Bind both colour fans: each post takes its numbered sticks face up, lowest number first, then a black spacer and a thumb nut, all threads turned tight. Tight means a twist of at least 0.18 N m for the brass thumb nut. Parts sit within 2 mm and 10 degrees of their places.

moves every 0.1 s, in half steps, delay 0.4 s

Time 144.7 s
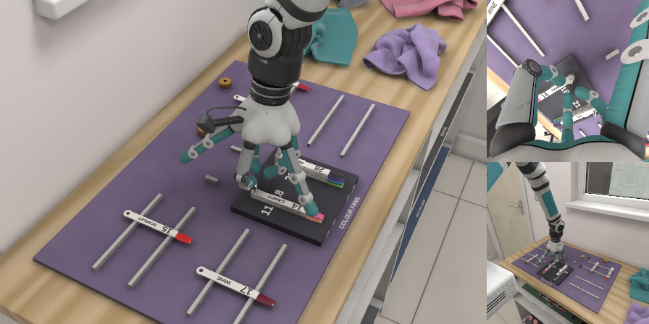C542 R503665419490599486547517586023t500481633i613463629m511516633r488516633l390465632e559516408

R394496480507500497500
R395502481507500497500
R401512482507500497500
R419526485506500495500
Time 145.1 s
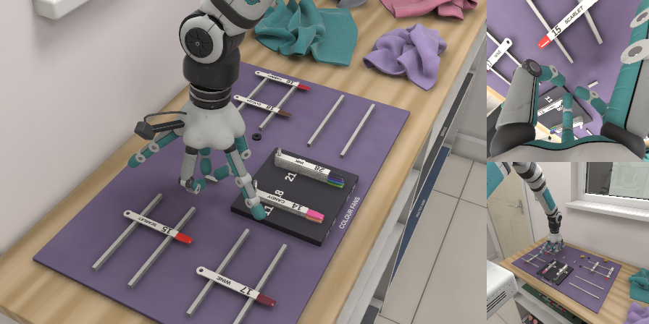C542 R482664415494599492547510588023t500481633i613463629m511516633r488516633l390465632e552523402

R448538490507500497500
R476538496506500498500
R494528499
R500516500
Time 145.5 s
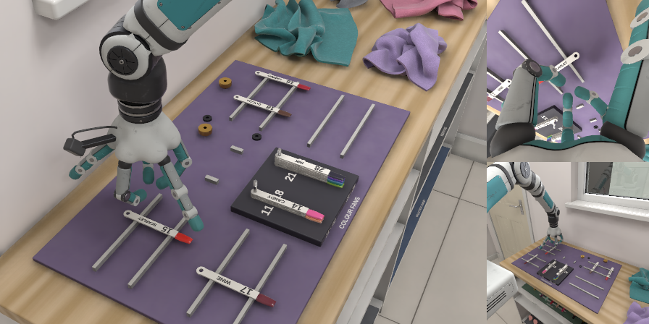C542 R459666411499600498548502588023t500481633i613463629m512516633r488516633l390465632e540543397

hold
hold
hold
hold
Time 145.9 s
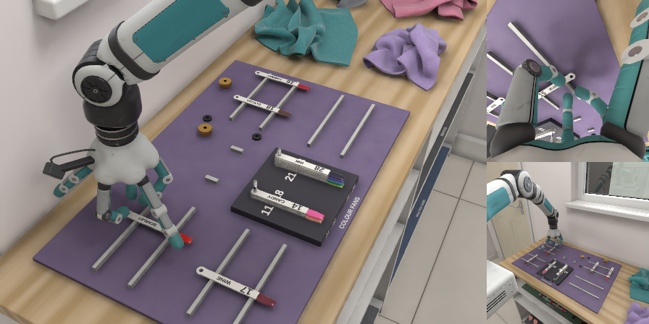C542 R455673410501600500548499588023t500481633i613463629m512516633r488516633l390465632e537552396

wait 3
R503512500
R503526500
R503526500
R503516500
hold
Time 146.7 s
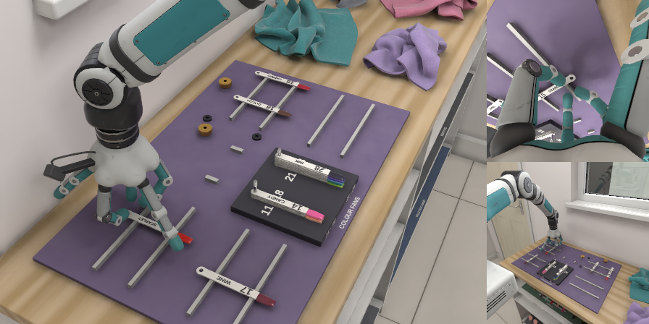C542 R455673410500600500548500588023t500481633i613463629m512516633r488516633l390465632e537552396

hold
R503502500r500501502
hold
hold
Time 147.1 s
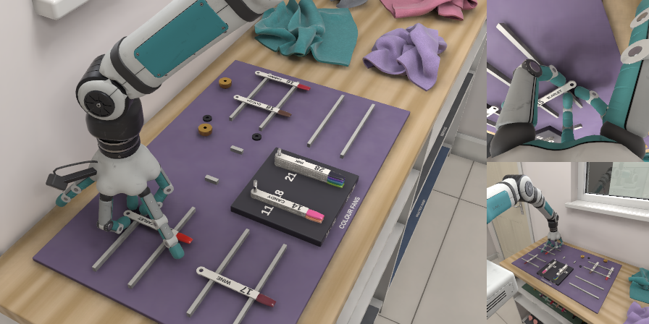C542 R455678410501600500548500588023t500481633i613463629m512516633r488515632l390465632e537555396

Rt500503500m498498500r501500502l497499497
Rt500505500m497495500r502497502
Rt500505499r502497501
Rt500505499m497495499r502497501
Rt500505500m496495499r502497501
Rt500500499m499499499r500501501
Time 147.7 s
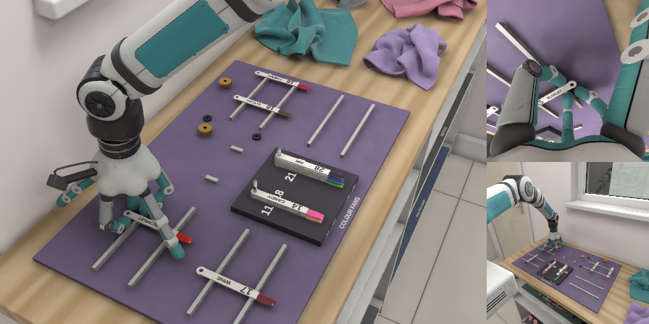C542 R455678410501600500548499588021t500482633i613463629m511515633r489515631l390465632e537555396

Rt500501498i498501502m499498498r501500500l498499498
R503504500t500502497i494502505m499498497r501499499l501500501
R503500500l503501503
R503496500i494502505l504501503
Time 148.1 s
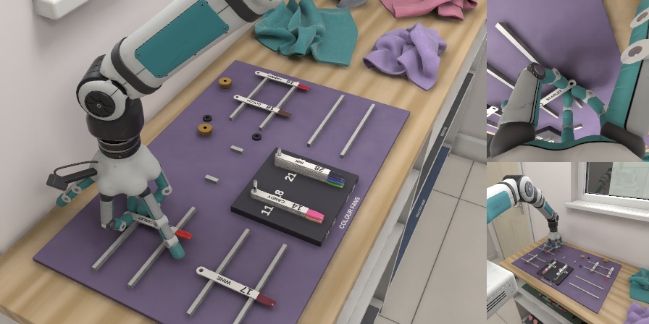C542 R455678410500600500548499588012t500487633i613463629m508511634r491512632l390464632e537555396

R504484502t500502499i494502505l504501503
R506460501497500502500i494502504
R512442503i494502504m500498499r500498499l504501503
R531436506497500502500i494502504l504501503
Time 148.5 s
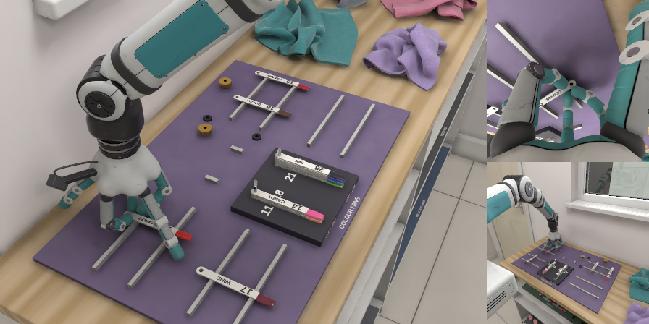C542 R455678410501600500548499588012t500486632i608465633m507511632r491512631l392465634e537555396

R553446512496500501500
R577462516494500502500
R593480518494500502500
R599492518
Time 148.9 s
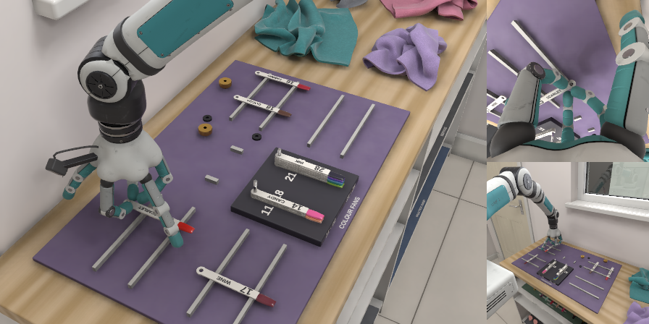C542 R457670410499600499548501588011t500486632i601467638m507511632r492512631l396466637e538549396

R602498518496500501500
R602498518496500501500
R599498518496500501500
R593498518496500501500
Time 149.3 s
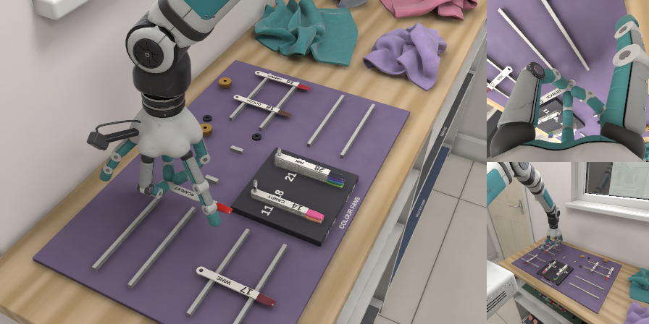C542 R473663413497600495548506588011t500486632i598468641m507511632r492512631l399467639e546531399

R584500515496500501500
R564502513496500501500m501498500r500498499
R545504508496500501500
R527508504
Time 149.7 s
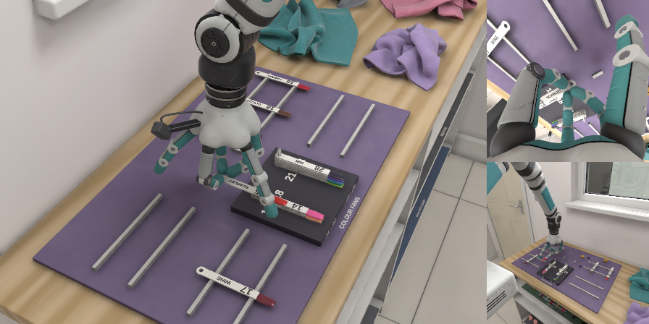C542 R494663417496600492547509588011t500486632i597468641m507511632r492512631l399467639e554520403

R515508503
hold
hold
hold
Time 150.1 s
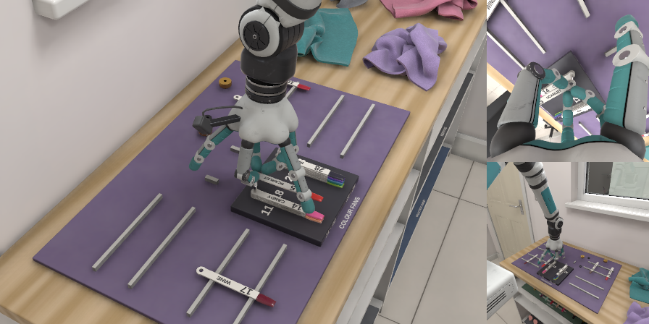C542 R506664419494599489547512587011t500486632i597468641m507510632r492512631l399467639e559515406

R501504502
R500510503498502501500
R501512502
R501508502
R503506500498500501500
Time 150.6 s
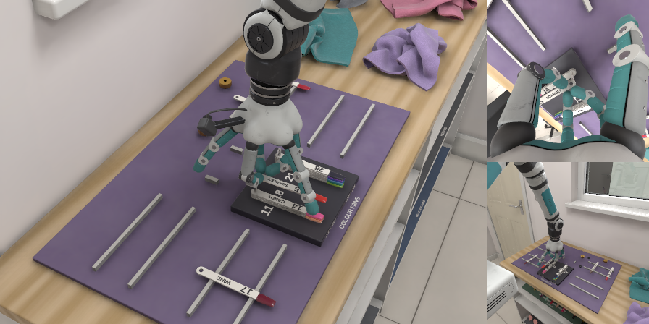C542 R507665419495599489547512587011t500486632i597468641m507510633r492512631l399467639e559515407

R503506500
R503504500
hold
hold
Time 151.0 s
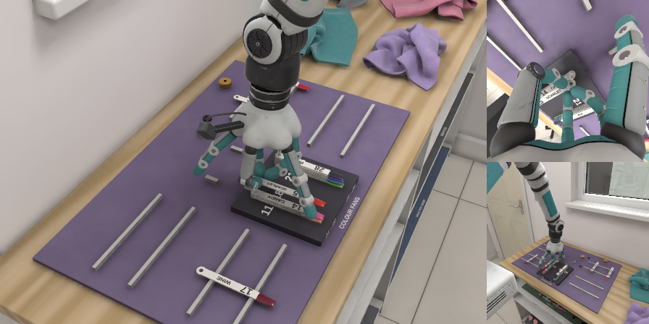C542 R506668420494599489548513587011t500486632i597468641m507510633r492512631l399467639e558517407

R503512500
R503524500
R501522502
R501510502
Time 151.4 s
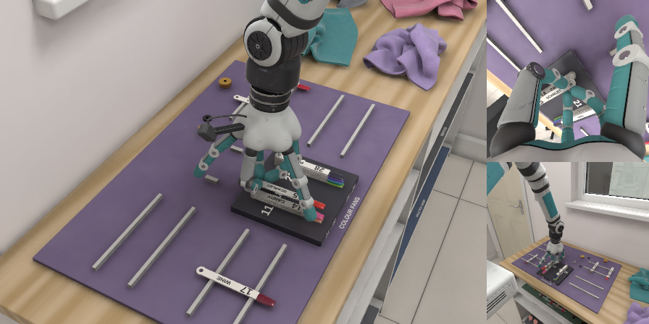C542 R507669420494599488548513587011t500486632i597468641m507510633r492512631l399467639e557518408

R503502500
hold
hold
Rt500503498m501499500
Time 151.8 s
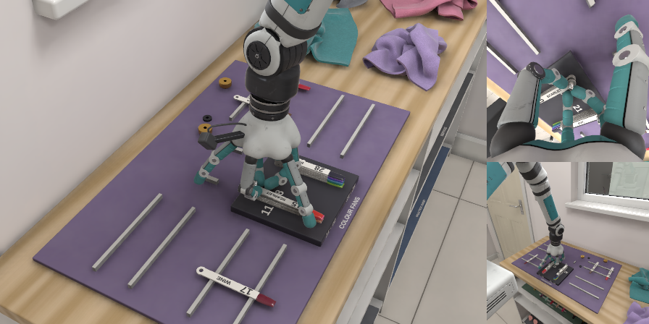C542 R507673420494599488548513587011t500486632i597468641m508510633r491511631l399467639e555521409

Rt500501499m500499500r500499499
Rt500499500m500500499r499500500
Rm500501500
Rt500499500m501501500r499501500
Rt500499500m501502500r499502500
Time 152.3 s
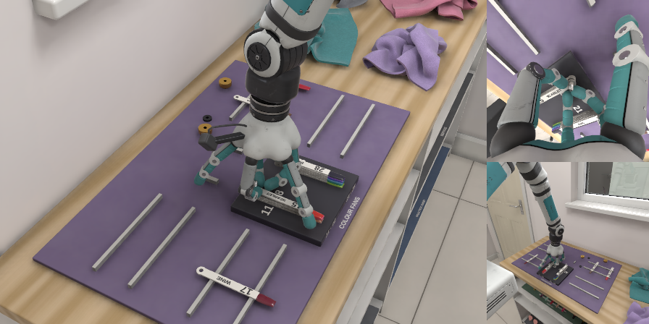C542 R507673420494599488548513587011t500486632i597468641m508510633r491511631l399467639e555521409

Rt500496500i507498495m504505500r497505501l494498496
Rt500496500i511496492r498504501l492498493
Ri511496492l491497493
Ri508497493l493498494
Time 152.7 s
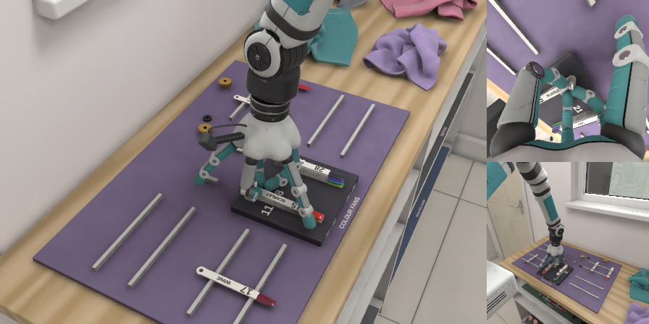C542 R507673420494599488548513587012t500485632i597468641m508511633r491511631l399467639e555521409

Ri506498495
Rl498499498
hold
Rl499500499
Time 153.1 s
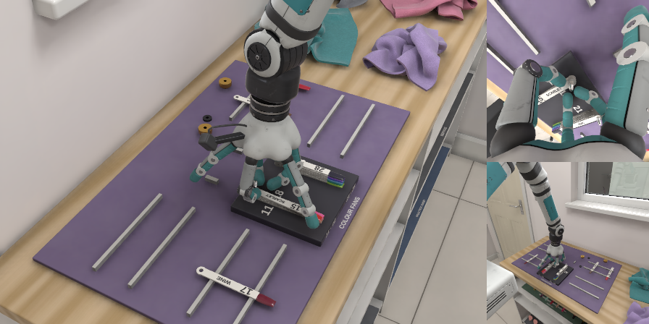C542 R507673420494599488548513587022t500481632i608465633m511516633r489516632l391464632e555521409

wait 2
R501486502
R501468502
R503458510502500499500
R504458525
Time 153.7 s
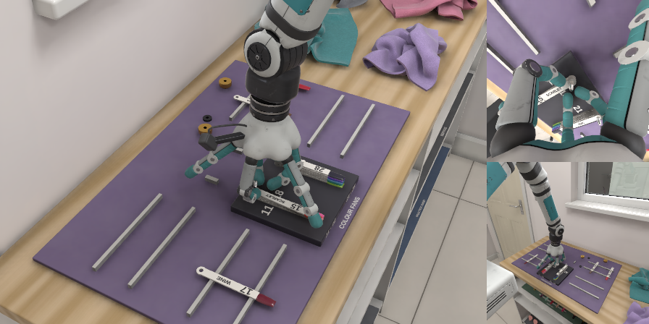C542 R507673420494599488548513587023t500481632i613463629m512516633r489516632l388463630e555521409

R504468550502500499500
R504480579503500498500
R505492596503500498500
R506496603504500499500
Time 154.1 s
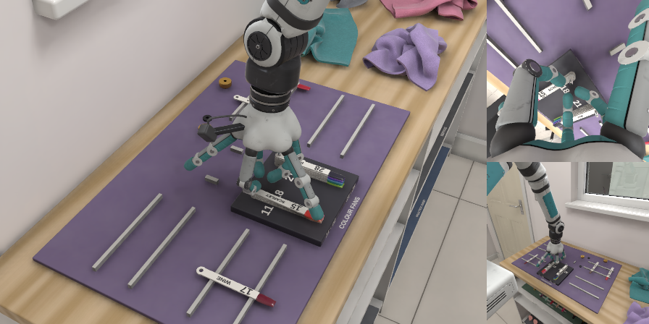C542 R507668420494599489548513587023t500481632i613463629m512516633r489516632l387464629e558517408

R507498605504500499500
R508498603
R507498605503500498500
R507498605506498498500
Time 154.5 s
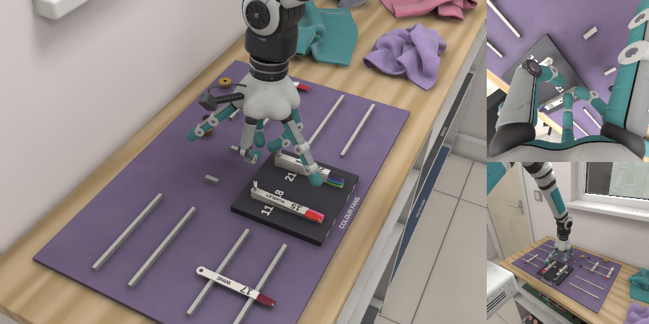C542 R507663435496599490548511587023t500481632i613463629m512516633r489516632l387464629e561517414

R507500605
R506498603504500499500
R506498603
R506498603504500499500
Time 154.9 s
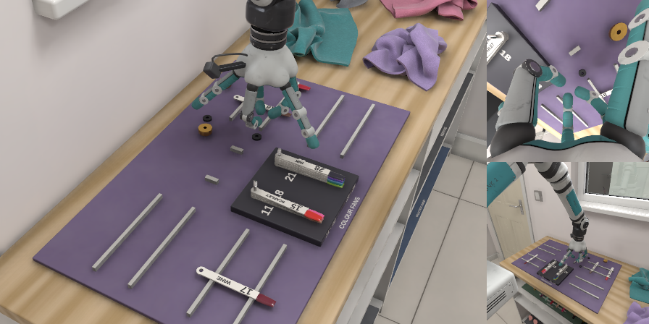C542 R508663457497600492548508587023t500481632i613463629m512516633r489516632l387464629e563522424

R507500605506500498500
R506500603
R506506597504500499500
R506516590504500499500
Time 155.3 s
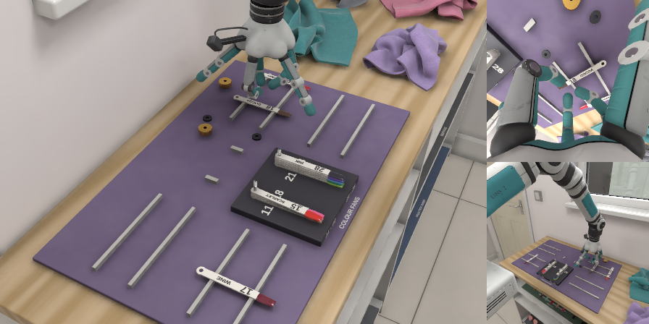C542 R509663480498600495548506588023t500481632i613463629m512516633r489516632l387464629e565530434

R504528569504500499500
R502538542504500499500
R502536516504500499500
R502526503
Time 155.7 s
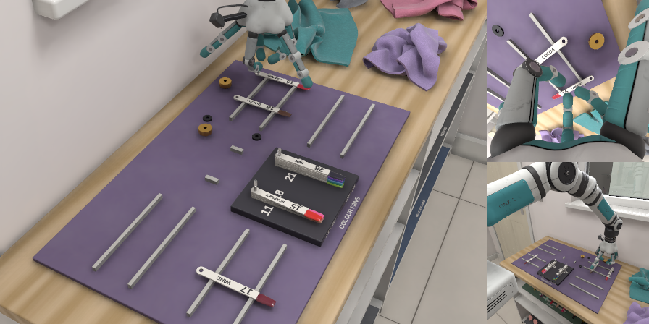C542 R510664502499600497548503588023t500481632i613463629m512516633r489516632l387464629e566542443

R502514499
hold
hold
hold
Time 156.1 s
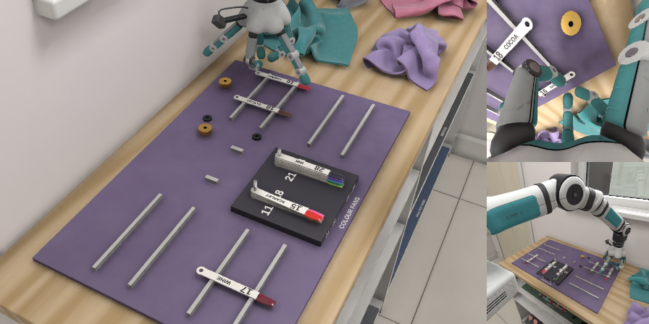C542 R510671513500600499548501588023t500481632i613463629m512516633r489516632l387464629e566554447

hold
hold
hold
hold
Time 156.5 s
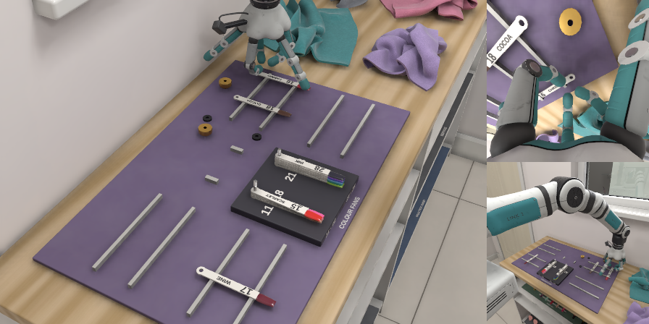C542 R510673513500600500548500588023t500481632i613463629m512516633r489516632l387464629e566555447

hold
R500498497
R499498496
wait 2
R502500499
R500512497
R500524497
R500524497
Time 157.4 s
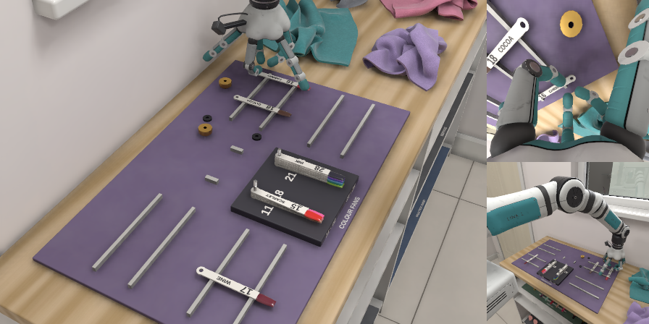C542 R510673512500600500548500588023t500481632i613463629m512516633r489516632l387464629e566555447

R502514499
R502506499
Rr500500501
Rr500501502
